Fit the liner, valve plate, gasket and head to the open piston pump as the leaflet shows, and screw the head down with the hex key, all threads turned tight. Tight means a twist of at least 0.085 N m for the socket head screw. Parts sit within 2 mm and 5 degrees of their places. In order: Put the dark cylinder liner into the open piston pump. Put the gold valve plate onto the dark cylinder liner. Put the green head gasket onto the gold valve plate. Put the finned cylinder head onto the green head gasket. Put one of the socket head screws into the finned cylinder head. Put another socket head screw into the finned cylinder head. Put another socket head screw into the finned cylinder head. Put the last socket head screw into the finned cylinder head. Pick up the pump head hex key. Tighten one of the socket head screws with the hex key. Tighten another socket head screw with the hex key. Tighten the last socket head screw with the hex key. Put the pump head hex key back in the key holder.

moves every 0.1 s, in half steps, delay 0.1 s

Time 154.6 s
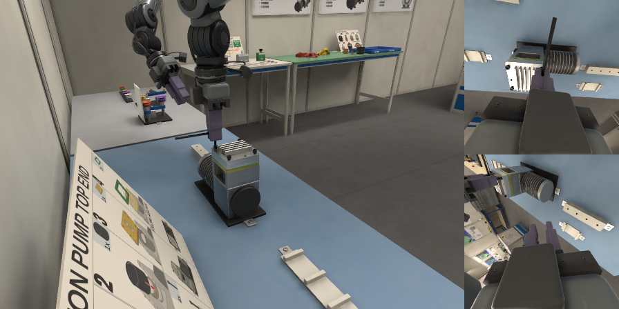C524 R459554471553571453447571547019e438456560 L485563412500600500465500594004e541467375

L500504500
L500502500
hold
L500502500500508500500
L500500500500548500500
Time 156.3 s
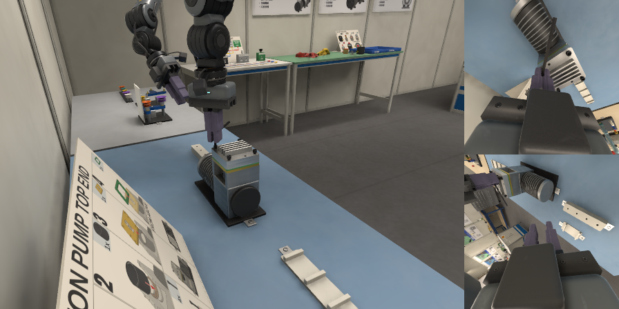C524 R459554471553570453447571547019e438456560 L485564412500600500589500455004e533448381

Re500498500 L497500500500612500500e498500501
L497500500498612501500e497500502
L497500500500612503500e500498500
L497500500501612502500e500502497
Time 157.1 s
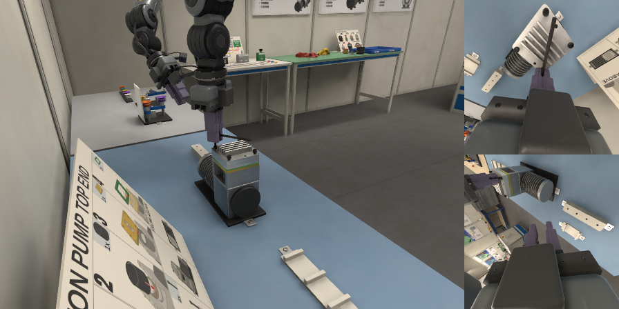C524 R459555471553571453447571547019e438456560 L485564412500600500442500419004e533448381

L498500501500604500500e498500501
L498500501500566500500
hold
L498500501502506499500
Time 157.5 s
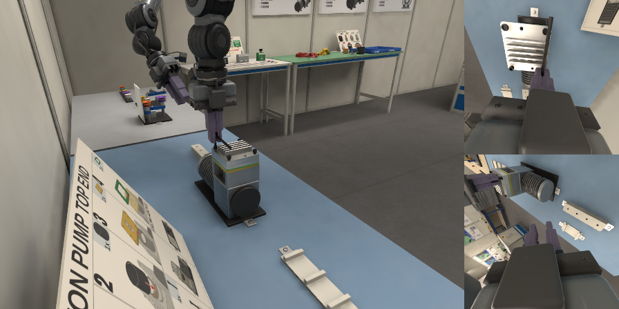C524 R459554471553570453447571547019e438455560 L485564412500600500406500465004e533447381

hold
hold
L497500500501478502500
L497500500501458502500
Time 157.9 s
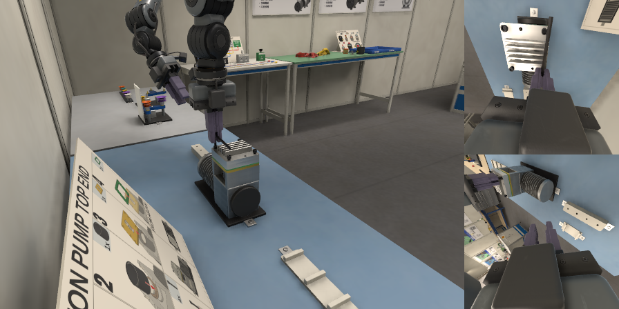C524 R459554471553570453447571547019e438455560 L485564412500600500406500466004e533447381

L498496501500466500500
L498488501500482500500
L498474501500490500500
L502464499500484500500
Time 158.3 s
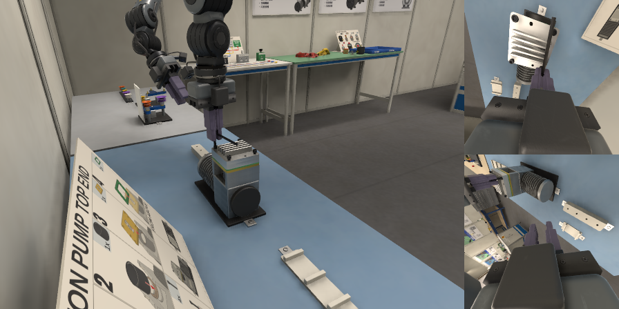C524 R459554471553571453447571547019e438455560 L485563412500600500416500445004e534449380

L503476498500448500500
L506492495500412500500
L512500496500396500500
L515500494500392500500
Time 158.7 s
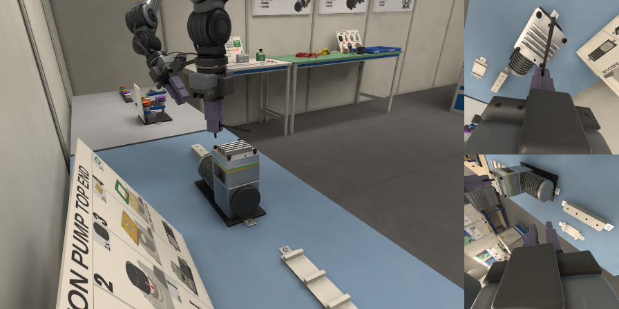C524 R459554471553571453447571547019e438455560 L486558412500600500451500413004e537449376

L520500490500392500500
L525500490500392500500
L527500490500392497500e528526477
L529502489500392497500e529526479
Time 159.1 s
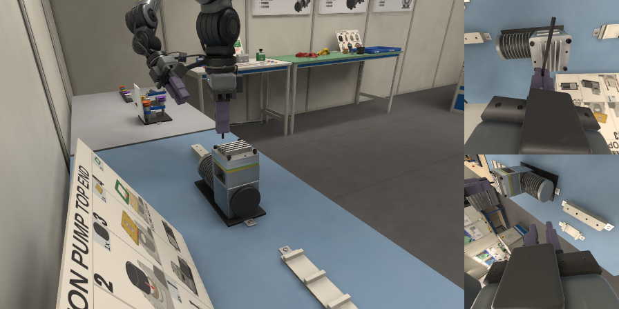C524 R459554471553570453447571547019e438455560 L491558410499600500531500405004e543457371

L531502488500392500500e532524477
L531500485500390500500e528506477
L534500485500390500500e526500479
L532500487500392500500e523490481
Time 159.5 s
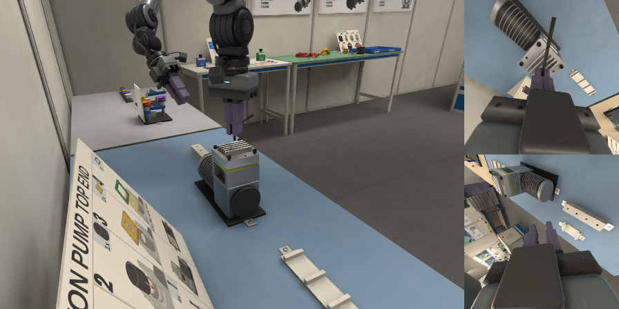C524 R459555471553571453447571547019e438456560 L497558407499600500591501459004e549461366

L531500488502392499500e523498484
L528500487502392499500e521498485
L525500490500392497500e521502488
L521498492499392498500e519504489
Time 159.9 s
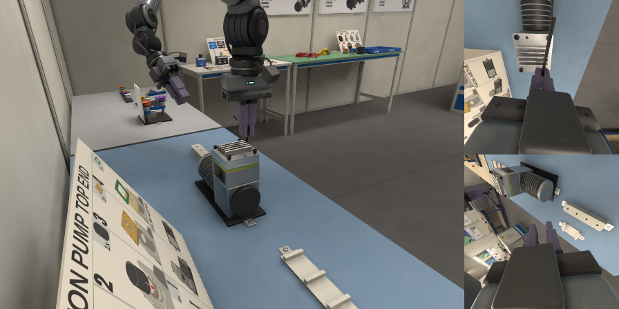C524 R459554471553571453447571547019e438456560 L504558404500600500592500539004e555460361

L517500493500392500500e513494491
L514502495500392500500e513504493
L506500495500392500500e505496496
L503502498500392500500e502498499
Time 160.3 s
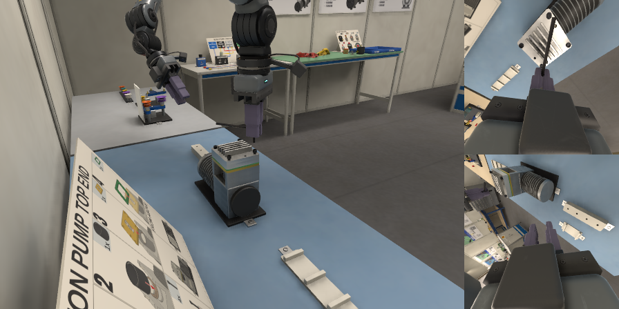C524 R459554471553570453447571547019e438455560 L507558403500600500534500594004e558460360

L502498499500390500500
L501500502500398500500
L500500503500438500500
L498500501500478500500
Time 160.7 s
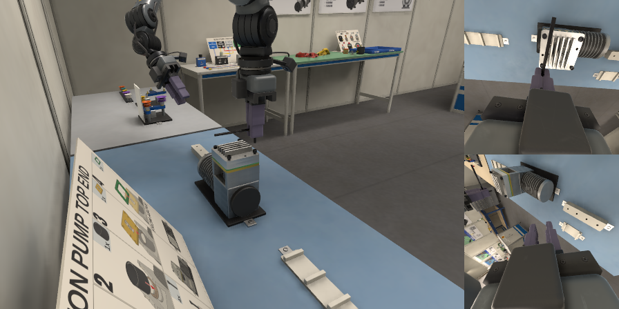C524 R459554471553571453447571547019e438455560 L508558403500600500460500592004e560463359

L499500498
hold
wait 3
L500504500
L500510500
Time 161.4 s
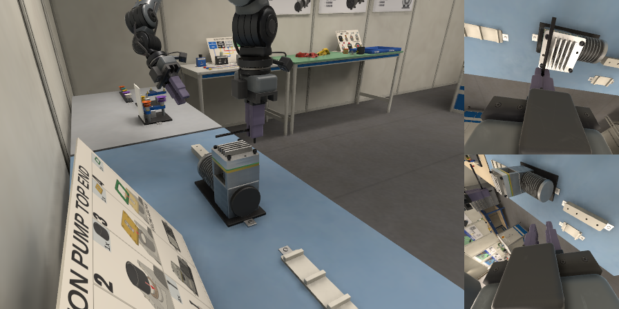C524 R459554471553571453447571547019e438455560 L508558403500600500456500590004e560464359

L500514500
L500516500
L501516502
L500514500e498502501
